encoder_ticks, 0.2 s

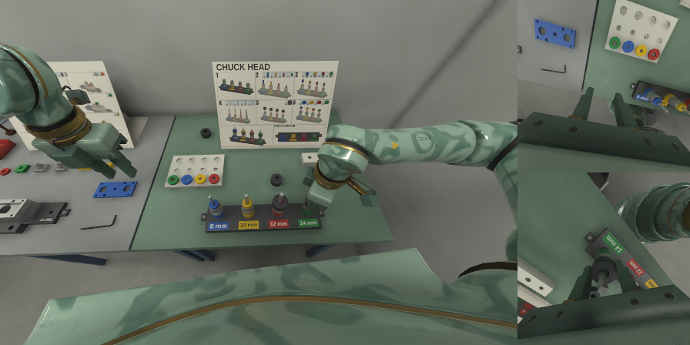R joints 75 51 -88 139 -144 110 -2, 294 -181 108, -1 0 -100, -81 58 0, 41. L joints 86 65 -73 127 134 -122 100, 372 274 217, 0 0 -100, -6 -100 0, 37. Torso joints 378. Base. Camera 121 -9 541, 54 -7 -84, -12 -99 0
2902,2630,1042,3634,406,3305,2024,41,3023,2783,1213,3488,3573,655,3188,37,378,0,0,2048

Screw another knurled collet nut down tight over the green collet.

2844,2625,1101,3632,361,3355,2307,31,3022,2783,1213,3486,3572,655,3186,37,378,0,0,2048
